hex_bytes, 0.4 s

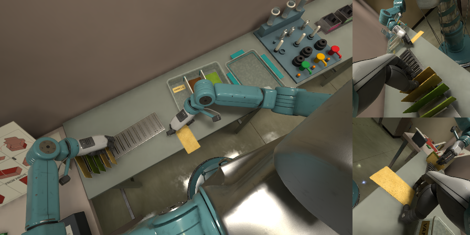R -20 786 227, 0 100 1, -87 0 -50, 34, tips 15 13 110, 15 80 110, 6 44 74. L -298 724 132, 0 100 0, -85 0 -53, 11, tips 15 -34 125, 21 -60 126, 4 -60 125. Base. Camera 786, -5 94 33, 100 5 0

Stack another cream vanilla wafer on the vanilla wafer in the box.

80D80280A800800800D0E7F881780C7FF7EA8158008007DE800800800800800800FF38017CC802800855803800849802800800800
